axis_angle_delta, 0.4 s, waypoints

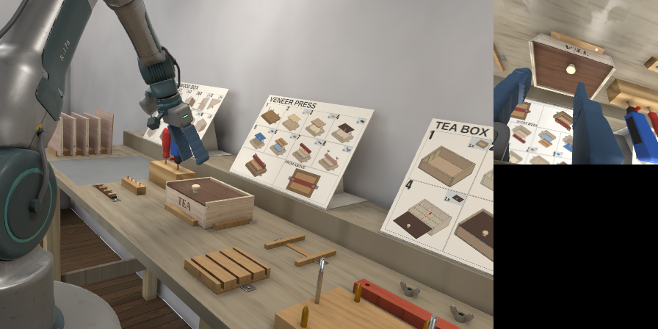R 686 -90 170, 29 -29 -91, 71 70 1, 70. Base. Camera -380 -326 398, 97 7 -22, 9 -99 9

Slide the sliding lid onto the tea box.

position: -0.7 0.7 1.4; rotation: 0.34 0.93 -0.12 0.3; gripper: 7.0
base: 0.0 0.0 0.0
